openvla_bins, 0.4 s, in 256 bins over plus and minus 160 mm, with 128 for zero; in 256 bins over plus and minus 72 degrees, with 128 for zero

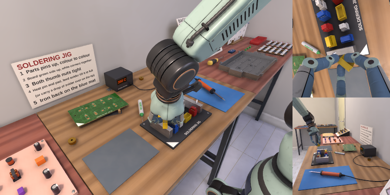R 60 62 537, 5 48 88, -6 88 -47, 14, tips 0 -14 146, 14 7 146, -15 8 146. Base. Camera 1269, -2 -83 -56

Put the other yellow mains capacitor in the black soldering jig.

161 110 154 128 152 144 20 128 128 128 128 128 128 128 128 128 128 128 128
